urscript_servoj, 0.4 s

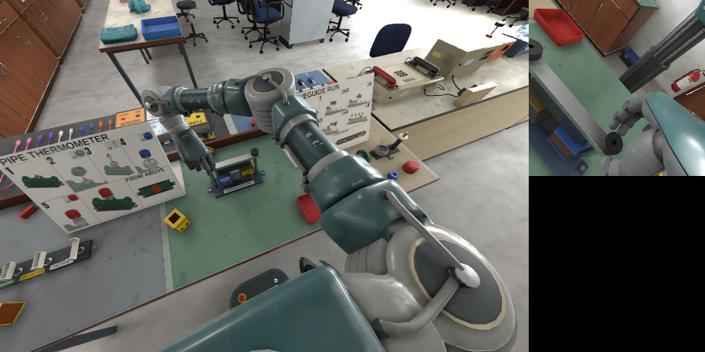R joints 89 5 -105 55 -62 107 36, 524 7 168, 0 0 -100, -97 -26 0, 35, tips 15 22 124, 24 72 125, 6 72 125, -10 40 66, -22 39 60. Torso joints 799. Base. Head -24 57. Camera 119 -29 656, 49 -22 -84, -41 -91 0
servoj([1.5454, 0.0883, -1.8311, 0.9680, -1.0750, 1.8743, 0.6213])
rq_move(162)
set_thumb([0.015, 0.022, 0.124])
set_index([0.024, 0.072, 0.125])
set_middle([0.006, 0.072, 0.125])
set_ring([-0.010, 0.040, 0.066])
set_little([-0.022, 0.039, 0.060])
set_torso([0.799])
set_base([0.000, 0.000, 0.0000])
set_head([-0.4199, 1.0005])

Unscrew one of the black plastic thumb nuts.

servoj([1.5285, 0.3550, -1.7747, 1.1928, -0.8816, 1.4278, 1.3922])
set_little([-0.021, 0.039, 0.059])
set_torso([0.800])
set_base([0.000, 0.000, -0.0004])
